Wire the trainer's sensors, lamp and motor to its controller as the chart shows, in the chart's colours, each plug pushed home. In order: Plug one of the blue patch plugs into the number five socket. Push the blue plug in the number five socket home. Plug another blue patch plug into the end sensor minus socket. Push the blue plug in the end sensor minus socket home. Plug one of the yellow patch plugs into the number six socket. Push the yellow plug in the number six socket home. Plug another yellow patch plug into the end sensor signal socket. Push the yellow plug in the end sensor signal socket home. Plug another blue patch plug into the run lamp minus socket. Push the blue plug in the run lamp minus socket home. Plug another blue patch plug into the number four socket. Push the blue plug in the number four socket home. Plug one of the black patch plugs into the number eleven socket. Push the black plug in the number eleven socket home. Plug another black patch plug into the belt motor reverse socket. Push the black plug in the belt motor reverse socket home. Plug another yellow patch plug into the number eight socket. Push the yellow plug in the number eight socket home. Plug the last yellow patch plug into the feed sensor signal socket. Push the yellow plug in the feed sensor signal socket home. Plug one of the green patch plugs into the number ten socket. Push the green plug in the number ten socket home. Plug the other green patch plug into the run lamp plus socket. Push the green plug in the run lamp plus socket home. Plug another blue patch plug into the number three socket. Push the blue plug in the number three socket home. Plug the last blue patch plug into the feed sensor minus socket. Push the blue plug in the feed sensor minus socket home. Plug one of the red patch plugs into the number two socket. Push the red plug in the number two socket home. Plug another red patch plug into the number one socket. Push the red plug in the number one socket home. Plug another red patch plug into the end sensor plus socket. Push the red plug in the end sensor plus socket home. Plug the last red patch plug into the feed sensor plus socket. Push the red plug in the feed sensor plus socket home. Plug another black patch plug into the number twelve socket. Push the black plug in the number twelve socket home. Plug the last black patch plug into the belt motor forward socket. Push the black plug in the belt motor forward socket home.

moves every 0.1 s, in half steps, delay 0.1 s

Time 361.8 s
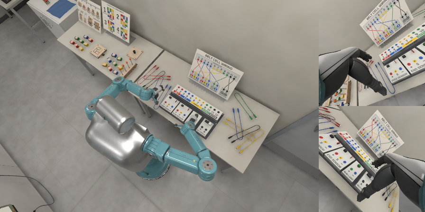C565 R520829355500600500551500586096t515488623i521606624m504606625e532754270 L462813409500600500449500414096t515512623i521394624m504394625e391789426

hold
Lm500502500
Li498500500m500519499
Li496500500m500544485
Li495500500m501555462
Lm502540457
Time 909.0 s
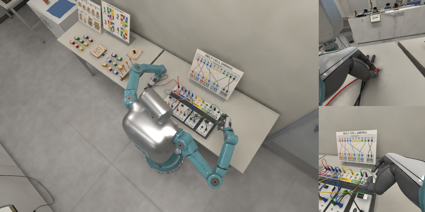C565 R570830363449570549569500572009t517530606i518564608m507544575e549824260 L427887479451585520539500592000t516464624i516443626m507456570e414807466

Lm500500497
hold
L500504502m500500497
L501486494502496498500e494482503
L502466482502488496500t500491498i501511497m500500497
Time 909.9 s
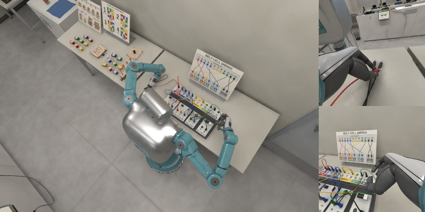C565 R570830363449570549569500572009t517530606i518564608m507544575e549824260 L428879468451586513519496598001t515465624i516443626m507455564e404801466

L514498413498442498500t501491497e456500495
L520506416496442500500t501490497i501508497e461502493
L521516422494446501500i501510497m500500499e472510495
L520528430492454503500t501492498i502510497m500499498
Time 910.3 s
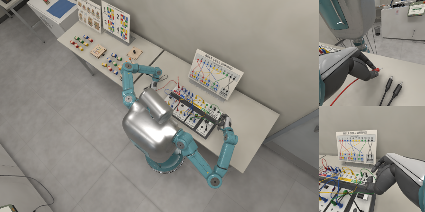C565 R570830363449570549569500572009t517530606i518564608m507544575e549824260 L432880449451587492478496598000t515464624i516443626m507456565e396801465

L514536447494466503500
L510538469496476502500
L504528484498486500500
L501512494498494500500t501494498i500506498
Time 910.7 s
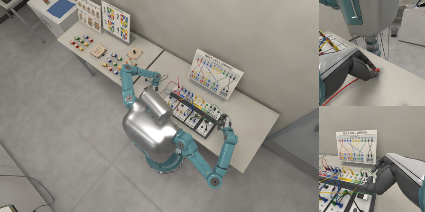C565 R570830363449570549569500572009t517530606i518564608m507544575e549824260 L435886440452585479459499591001t515465624i516443626m507455563e395805464

Lt500495498i500505498m500501502
Lt500494498i500506498
Lt501492498i501506498
Li501507498
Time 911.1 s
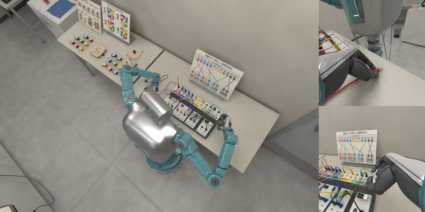C565 R570830363449570549569500572009t517530606i518564608m507544575e549824260 L435887439452585477456500590001t516465624i516443626m507456565e395806464

Lt501491498i501508498m500500499
Lt500495499i500504499
L500506502t500499500i500501500m500500501
L500506502502500500500t500501500i500499500m500500501
L502502504t500502500i500498500
L505494505t500503500i500497500
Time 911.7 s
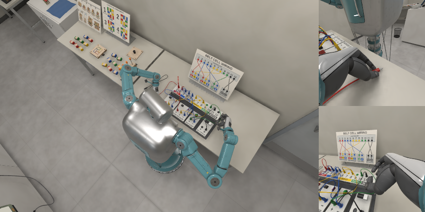C565 R570830363449570549569500572009t517530606i518564608m507544575e549824260 L435887439452585477456499590003t516467625i516443626m507456565e395806464

L513482508i499496500
L519470510t500505499i499492499m500500502
L525462513t499503499i499494499m500501505
L521466511t499502500m500500504
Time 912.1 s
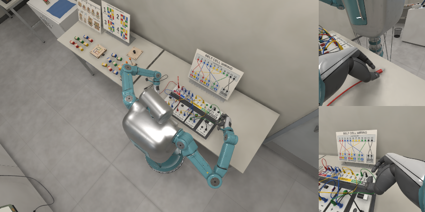C565 R570830363449570549569500572009t517530606i518564608m507544575e549824260 L439881441452585478456499590010t516471624i515436625m507456567e396804465

L511482505m499499504
Lm499499503
hold
Lm500500502
Li500501500
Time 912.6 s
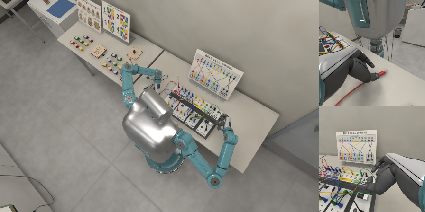C565 R570830363449570549569500572009t517530606i518564608m507544575e549824260 L440879442452585478456499590011t515472625i515435625m506456573e397803465

Lm500500502
hold
Lt500503500i500495501
Lt500515502i499482502
Lt500529501i500472501m500501500
Lt500534498i500467497m500501500
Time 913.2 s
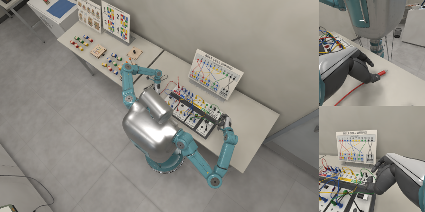C565 R570830363449570549569500572009t517530606i518564608m507544575e549824260 L440879442452585478456499590034t515486627i515418627m506456574e397803465

Lt500526496i501477496
hold
Lt500506499
hold
